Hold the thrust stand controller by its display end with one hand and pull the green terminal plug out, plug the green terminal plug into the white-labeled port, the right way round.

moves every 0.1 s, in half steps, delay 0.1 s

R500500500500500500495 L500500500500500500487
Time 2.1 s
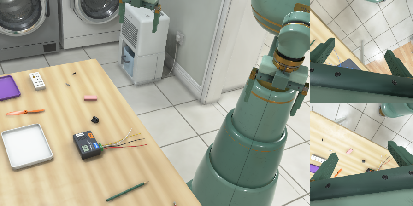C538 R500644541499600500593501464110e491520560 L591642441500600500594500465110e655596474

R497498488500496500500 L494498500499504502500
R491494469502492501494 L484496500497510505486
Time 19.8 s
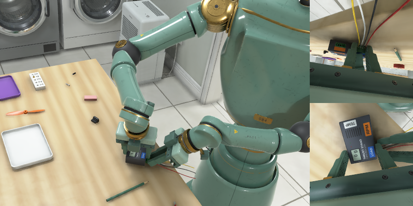C538 R509705451508596526598497483060e494653508 L520708447431572509486499401019e630673451

L509496493501510498500
L511494487501518498500
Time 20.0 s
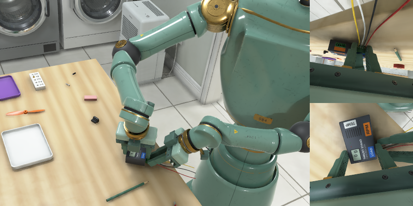C538 R508705451508596526598497483060e494653508 L520708447431572510486499401019e630673451

hold
L510496491498504499500
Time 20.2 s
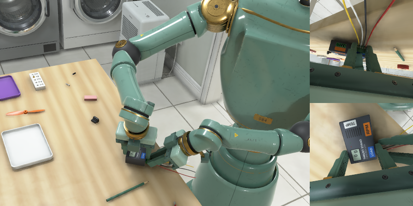C538 R508705451508597525598497482060e494653508 L520708446432572515478500402020e629671449

hold
hold
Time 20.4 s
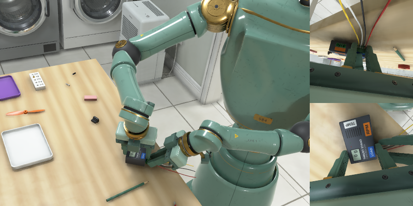C538 R509705451508597525598497482060e494653508 L520708446432572515478500403019e629671449

L512496497499492498500
L515496500499484498500
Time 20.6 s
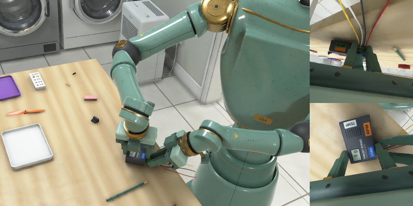C538 R509705450508597525598497482060e494653508 L520708446432572515478500402019e629671449

L515496500499488498500
L512496499
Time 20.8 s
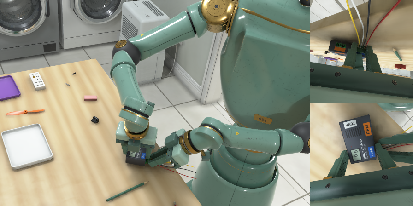C538 R509705451508596525598496482060e494653508 L521708446431572510485500401019e630673450

hold
hold
L508494492499508498500
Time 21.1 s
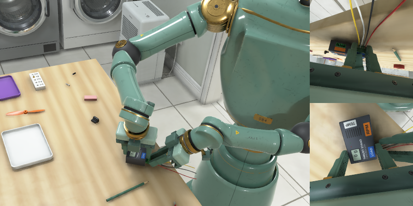C538 R509705451508596525598497482060e494653508 L521708446431572510485500401019e630673450

L507494488499516498500
hold
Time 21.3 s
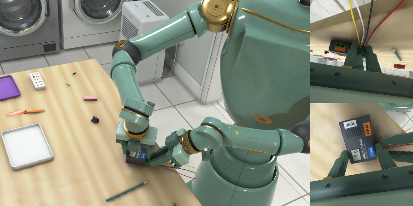C538 R509705451508597525598497482060e494653508 L521708446432572512483500401019e630672449

hold
hold
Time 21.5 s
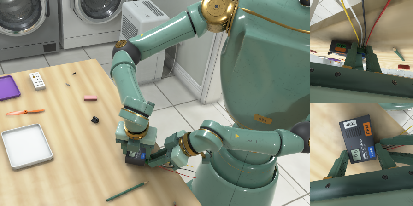C538 R508705451508597525598497481060e494653508 L521708446433572516478500403019e629671448

R488504508 L509494493498500501500
hold
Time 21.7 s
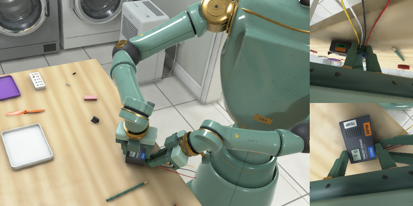C538 R508705450508597525598497481060e494653508 L521708446433572515478500402019e629671448

R488504508
hold
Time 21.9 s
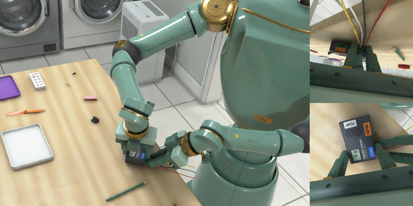C538 R508705450508597524598497481060e494653508 L521707446432572515477500403019e629671448

R489504505 L509496493499498498500
L510496497499490498500
L511494501499484498500
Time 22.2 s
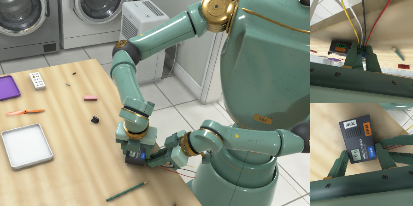C538 R508705450508597525598497482060e494653508 L521707446432572515479500402019e629671448

R490504507 L511494501
hold
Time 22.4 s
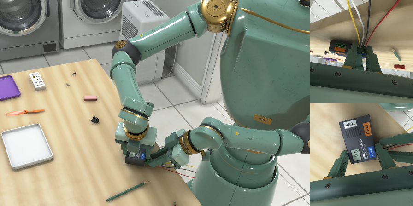C538 R508705451508596525598497482060e494653508 L521708446432573510485500401019e630672449

hold
L507496496
